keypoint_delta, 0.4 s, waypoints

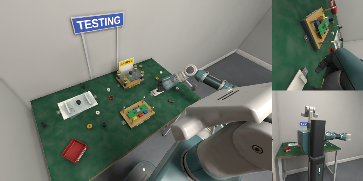R 237 609 569, -34 86 39, -76 0 -65, 18, tips 15 24 124, 15 70 125, 6 43 74, -10 40 66, -21 39 60. Base. Camera 1460, 9 75 66, 99 -12 0

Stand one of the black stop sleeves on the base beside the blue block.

R606526482419476470453477458t500500500i500500500m500500500r500500500l500500500 B500500500
